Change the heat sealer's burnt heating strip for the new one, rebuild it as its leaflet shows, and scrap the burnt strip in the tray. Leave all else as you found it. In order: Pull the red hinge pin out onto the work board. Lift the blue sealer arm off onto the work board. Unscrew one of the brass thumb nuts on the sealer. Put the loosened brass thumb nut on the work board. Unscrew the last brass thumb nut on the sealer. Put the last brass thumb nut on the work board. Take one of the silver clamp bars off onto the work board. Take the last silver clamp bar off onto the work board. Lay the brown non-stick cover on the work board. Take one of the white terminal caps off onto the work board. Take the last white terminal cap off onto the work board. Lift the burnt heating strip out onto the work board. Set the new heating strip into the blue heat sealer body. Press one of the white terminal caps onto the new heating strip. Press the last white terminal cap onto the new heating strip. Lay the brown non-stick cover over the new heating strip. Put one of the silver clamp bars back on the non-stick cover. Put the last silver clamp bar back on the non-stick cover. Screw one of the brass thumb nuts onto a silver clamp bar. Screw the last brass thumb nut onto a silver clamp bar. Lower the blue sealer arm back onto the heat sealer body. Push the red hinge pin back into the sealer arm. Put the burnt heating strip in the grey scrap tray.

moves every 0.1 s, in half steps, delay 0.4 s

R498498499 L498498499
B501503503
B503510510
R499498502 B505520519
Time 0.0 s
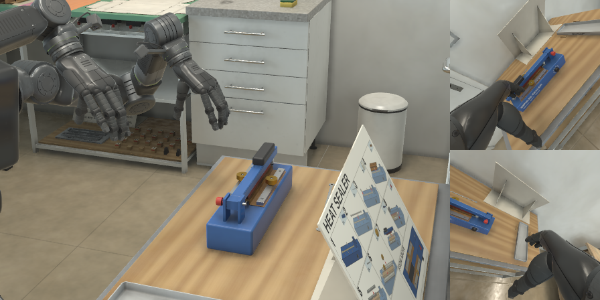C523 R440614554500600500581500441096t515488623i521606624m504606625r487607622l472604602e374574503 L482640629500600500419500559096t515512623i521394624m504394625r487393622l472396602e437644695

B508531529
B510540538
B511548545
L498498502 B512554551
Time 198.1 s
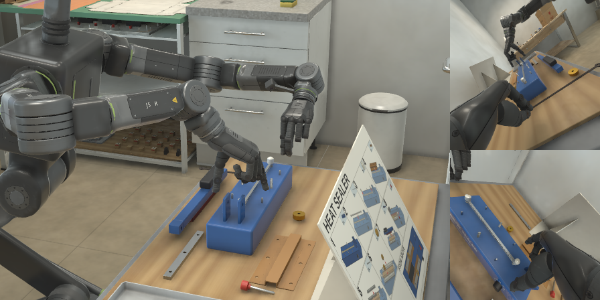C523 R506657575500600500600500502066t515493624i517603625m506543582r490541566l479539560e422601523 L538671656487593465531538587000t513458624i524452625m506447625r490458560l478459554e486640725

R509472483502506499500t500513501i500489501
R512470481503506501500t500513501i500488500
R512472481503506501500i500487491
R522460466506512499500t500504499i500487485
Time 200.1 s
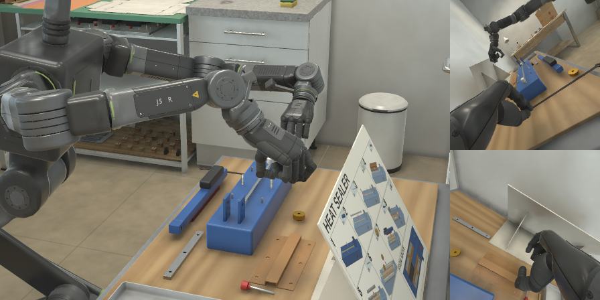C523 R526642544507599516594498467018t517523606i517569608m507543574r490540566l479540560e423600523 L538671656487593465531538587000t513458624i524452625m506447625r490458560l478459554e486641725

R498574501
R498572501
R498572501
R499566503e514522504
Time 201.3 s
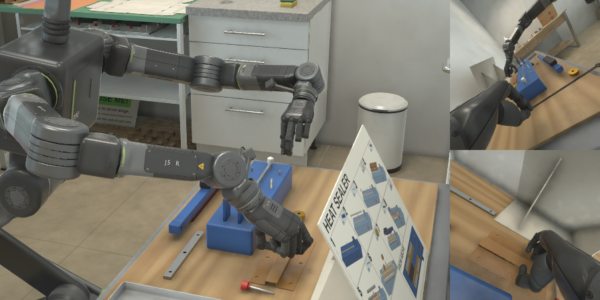C523 R526679544507598516594498467016t517525606i517568607m506543574r490541566l478539560e425612523 L538671656487593465531538587000t513458624i524452625m506447625r490458560l478459554e486640725

R498528504
R497524502
R498518501
R498514501t501503500i500497500
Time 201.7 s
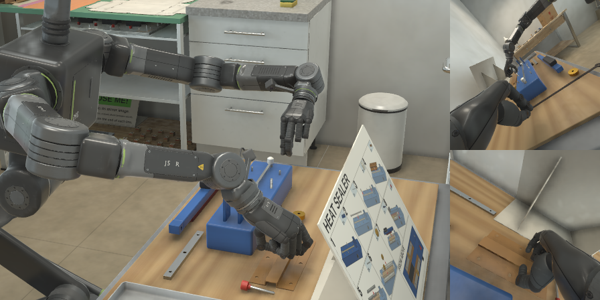C523 R526681544507598516594498466016t517525606i517568607m506543574r490541566l478539560e426612523 L538671656487593465531538587000t513458624i524452625m506447625r490458560l478459554e486640725

R499508503t501505500i501495500
Ri500495500
Ri500495500
Rt500500499i500498499
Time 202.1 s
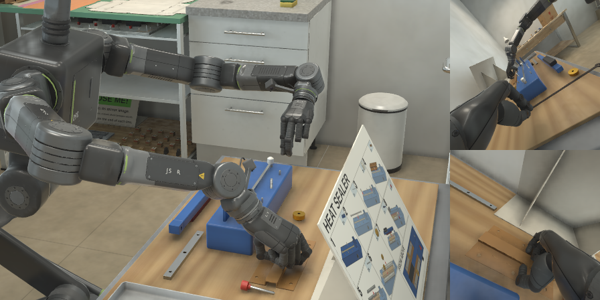C523 R526686544507598516594498465016t517525606i517568607m506543574r490541566l478539560e426615523 L538671656487593465531538587000t513458624i524452625m506447625r490458560l478459554e486640725

R498502501t500505498i501493497m500500498r500500497l501501498
Rt501511496i502489494m500500497 Lt502496499
Rt501512496i502488494m500500497r500500497l501501497
Rt501514495i502486493m500500497r500500497 Li500499500
Ri503486493m500500497l501500498
Rm500500497r500500497l500500498
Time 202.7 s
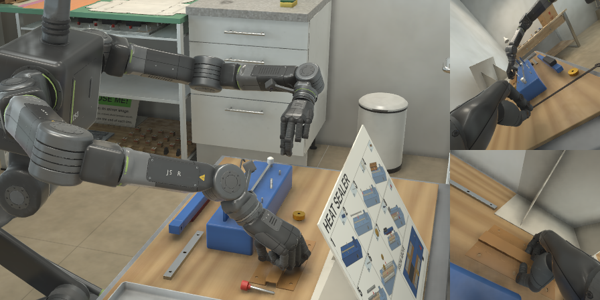C523 R526686544508598516594498465010t517529605i518564607m506543574r490541566l478539559e427615523 L538671656487593465531538587000t513458624i524452625m506447625r490458560l478459554e486640725

Rm500500497r500500497l500500498
R498494501
R499480503m501500497r500501497l500501498
R498468504 Lt501497499i501498500
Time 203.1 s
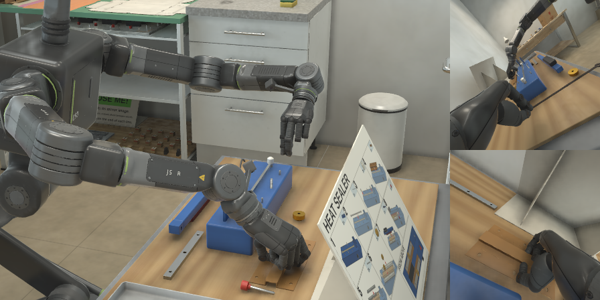C523 R526686544508598516594498465010t517529606i518564608m506543569r490541562l479540556e427615523 L538671656487593465531538587000t513458624i524452625m506447625r490458560l478459554e486640725

R497464506t500511495i501487494m500500497r500501498l500501498
R495458515t500507497i500491496m500501498r500501498l500501498
R493442527t500505498i500493497e498474501
R491426540m500501499r500501499e502468503
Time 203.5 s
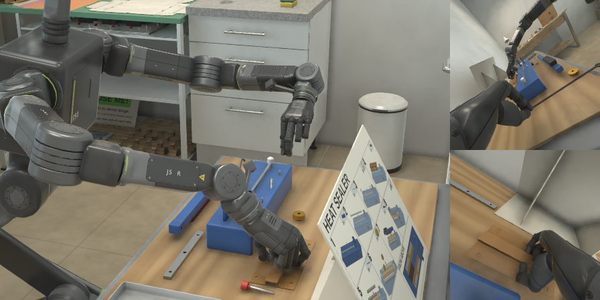C523 R526686544507599516594499465009t518529606i519564608m506543566r490541559l479540554e427615523 L538671656487593465531538587000t513458624i523452625m506447625r490458560l478459554e486640725

R489426548t501507497i502491496m500501499r499501499e499470503
R489428555t501508496i502490495e503472505
R487432561t501510495i502489494e507472508
R487436565t501511495i502488494e511472510
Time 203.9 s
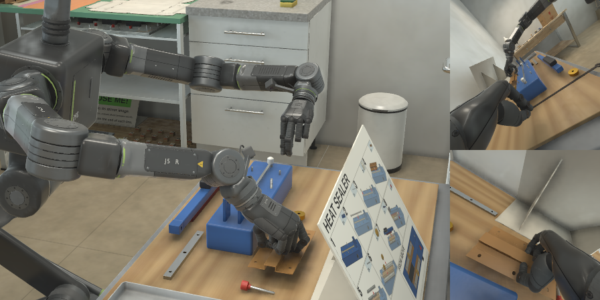C523 R526678546508598516594498465010t517529606i518564608m507544563r490542556l478542551e425612523 L538671656487593465531538587000t513458624i524452625m506447625r490458560l478459554e486640725

R487442568500498500500t501513494i503486492e514472512
R488454558
R491470545
R490484538
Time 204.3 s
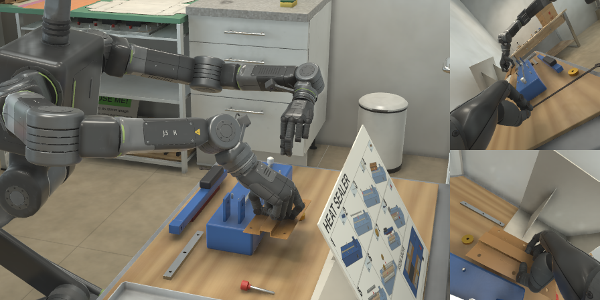C523 R524664556508598515594498465010t518529606i518564608m507545562r489543556l478542551e425606523 L538671656487593465531538587000t513458624i524452625m506447625r490458560l478459554e486640725

R490492546
R488496551
R490498550
R490500543
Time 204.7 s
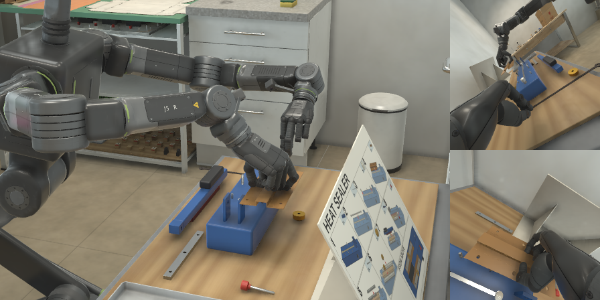C523 R522656567508599515594498466010t518529606i519564608m507545562r489543556l478542551e427602525 L538671656487593465531538587000t513458624i524452625m506447625r490458560l478459554e486640725

R490500543
R488504554e525490518
R485510569e533490525 Li500498500
R483520577500498500500e543496533
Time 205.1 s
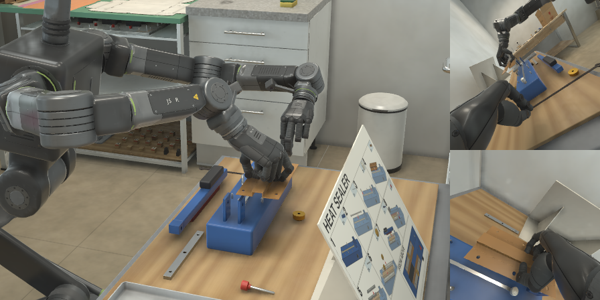C523 R520655576508598516594498466010t518529606i519564608m507545562r489543556l478542551e430601527 L538671656487593465531538587000t513458624i524452625m506447625r490458560l478459554e486640725

R482528580e545504534
R486530566t501511495i501487493e539504530
R489530548t501507497i500491496e533512525
R493518527t500505498i500493497e518506515
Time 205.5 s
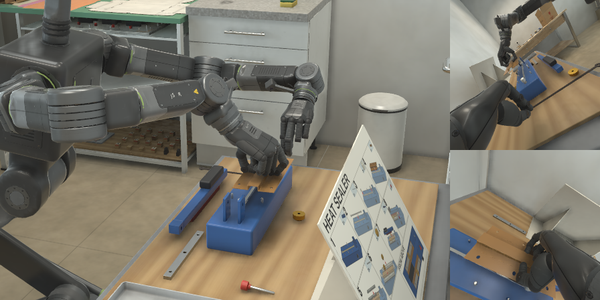C523 R518656586508598516594498466010t518529606i519564608m507545562r489543556l478542551e435599531 L538671656487593465531538587000t513458624i524452625m506447625r490458560l478459554e486641725

R495510512r500501500e512510509
Re504504502 Li501498500
Rt500506497i501492496
Rt501508496i502491495
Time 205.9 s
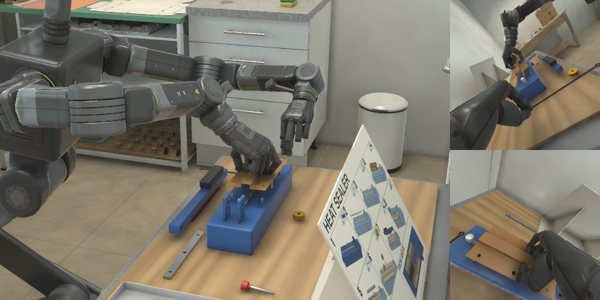C523 R516662599507599516594498466010t518529606i518564608m507545562r489543556l478542551e442600536 L538671656487593464531538587000t513458624i523452625m506447625r490458560l478459554e486640725

Rt500509496i502490495
Rt500511495i502488494
Rt500512494i502487493
Rt501513494i503486492
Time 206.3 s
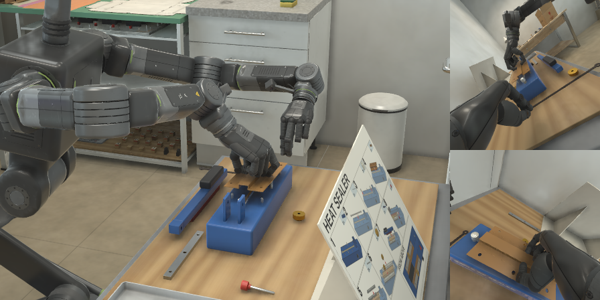C523 R515664600507598516594498466010t518529607i518564608m507545562r490543556l478542551e443601537 L538671656487593465531538587000t513458624i524452625m506447625r490458560l478459554e486641725

hold
hold
R497498499503498498500
R496498498505496497500
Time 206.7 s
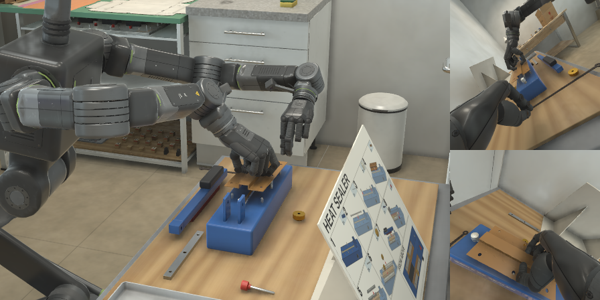C523 R515663600507598516594498467010t518529606i518564608m507545562r490543556l478542551e443601537 L538671656487593464531538587000t513458624i524452625m506447625r490458560l478459554e486641725

R496500498508496498500
R498498497508496498500
hold
R497498499
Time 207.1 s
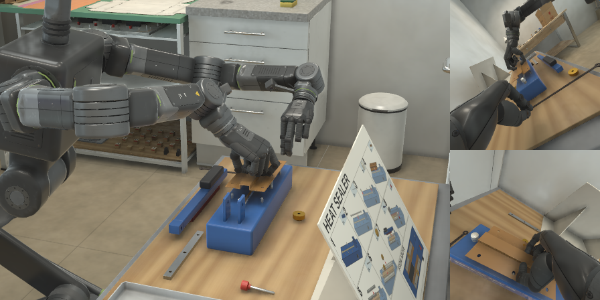C523 R515664600508598516594498467010t518529606i518564608m507545562r490543556l478542551e443601536 L538671656487593464531538587000t513458624i524452625m506447625r490458560l478459554e486641725

hold
hold
hold
hold
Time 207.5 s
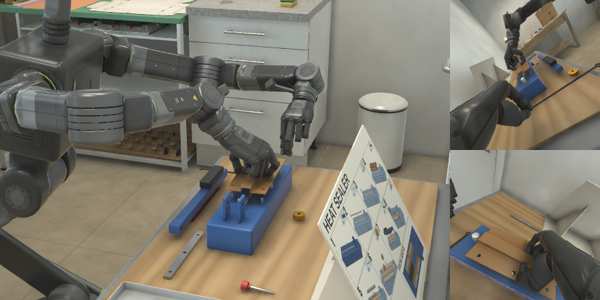C523 R515664600509597521595498469010t518529606i518564608m507545562r490543556l478542551e441603534 L538671656487593465531538587000t513458624i524452625m506447625r490458560l478459554e486641725

hold
R498502501500504500500
R498510501500506500500
R498516501
R497516499
R497510499
hold
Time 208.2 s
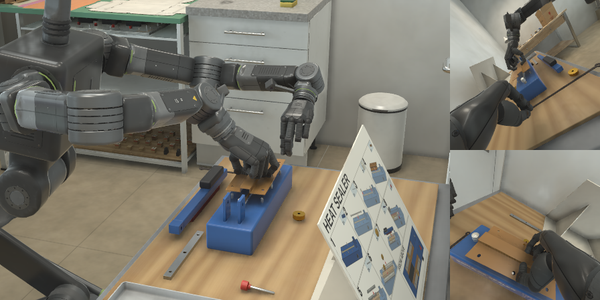C523 R515664600509597521595498468010t518529606i518564608m507545562r490543556l478542551e441603534 L538671656487593464531538587000t513458624i524452625m506447625r490458560l478459554e486641725

R498498501
hold
hold
R498506501
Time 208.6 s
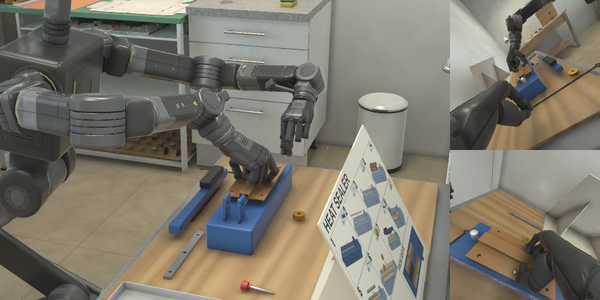C523 R515667600509597521594498467010t518529606i518564608m507545562r490543556l478542551e441604534 L538671656487593464531538587000t513458624i524452625m506447625r490458560l478459554e486641725

R498514501
R497520499
R497516499
R498510501
Re506498506
R498500501t501512495i502487493
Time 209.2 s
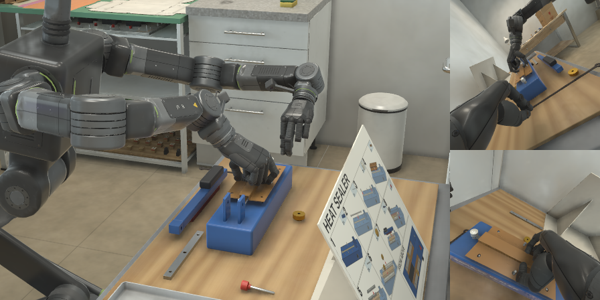C523 R515669600509597521594498467010t518529606i518564608m507545562r490543556l478542551e442605535 L538671656487593464531538587000t513458624i524452625m506447625r490458560l478459554e486641725

Rt501513494i502486492
hold
hold
Rt500507497i501492496
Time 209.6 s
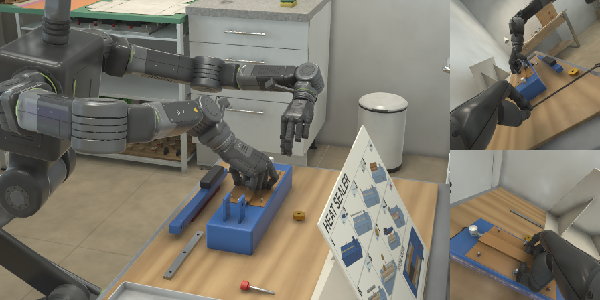C523 R515671600509597521594498467010t518529606i518564608m507545562r490543556l478542551e442606535 L538671656487593465531538587000t513458624i524452625m506447625r490458560l478459554e486641725

R498498501t501500500i501500500
Rt500499500i500501500
R497494499
R497476499t500498500
R495456496498500501500t500498500i500501500
R482442481497500502500 Li500498500
R465444460496500505500m500499505r500498503l501498504
R446450439493500509500m500498507r500499503l500499503e438474462
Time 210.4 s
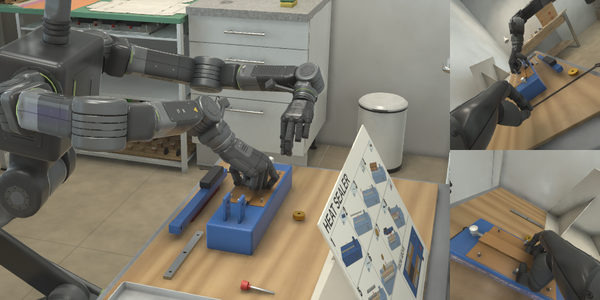C523 R515671600509597521594498467012t518529606i518566608m507545562r490543556l478542551e442606535 L538671656487593464531538587000t513458624i524452625m506447625r490458560l478459554e486641725

R435458425492500510500t500501500m500498508r500498506l501498506e426478458
R435468425492500510500i500500499m500500506r500499503l500500503e426488458
R442478432492500510500m500500505r500500502l500500503e430500464
R459484454495500508500t499500500r500500502l500500502e456502480
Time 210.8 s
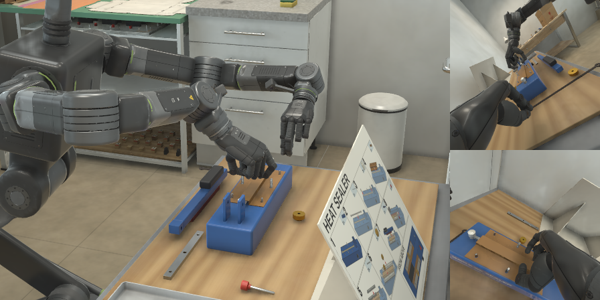C523 R512662596508598519594499467014t518527606i518566608m507545563r490543557l478541552e438602532 L538671656487593464531538587000t513458624i523452625m506447625r490458560l478459554e486641725

R472490468497500506500e469504486
R474494471497500506500r500500502e471506487
R468496465494500506500r500500502l501500501e466508485 Li501498500
R470494469e467504487
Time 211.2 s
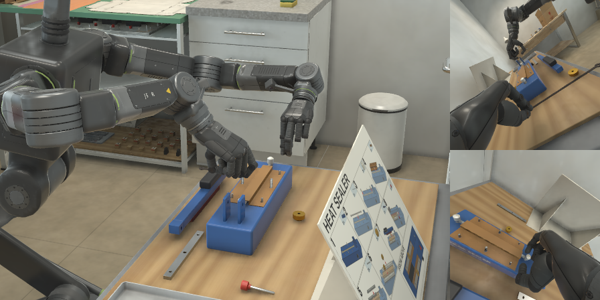C523 R500656582502599514594503467013t518527606i518566608m507543572r490541562l478540557e423599524 L538671656487593465531538587000t513458624i523452625m506447625r490458560l478459554e486640725

R476496475498500504500l501500501
R474500471496498505500r500499501
R467504464494498506500
R468504465496500505500r500499501
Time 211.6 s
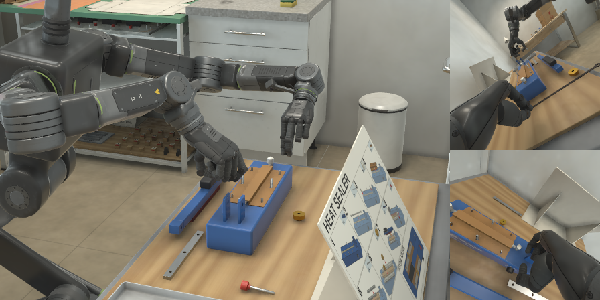C523 R494655575498599512594506466013t517527606i518566607m507543574r490541564l478539558e416600521 L538671656487593465531538587000t513458624i523452625m506447625r490458560l478459554e486640725

R475504473498500504500
R475514473498500504500
R469528467496500505500
R469534467496500505500
